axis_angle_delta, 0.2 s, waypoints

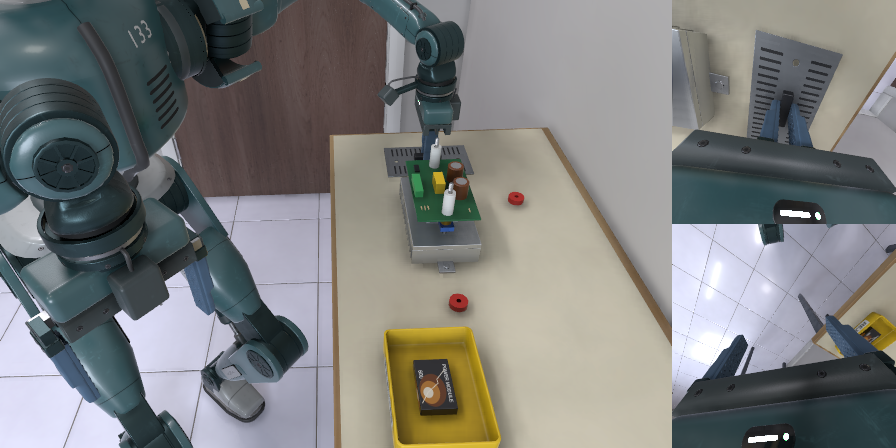R 391 -144 946, 0 0 -100, 0 100 0, 110. L 280 475 777, 0 -1 -100, -69 73 -1, 13. Base. Camera 710 -232 1325, -52 54 -66, 74 67 -3

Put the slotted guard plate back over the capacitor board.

left position: 0.0 0.0 0.9; gripper: 0.0
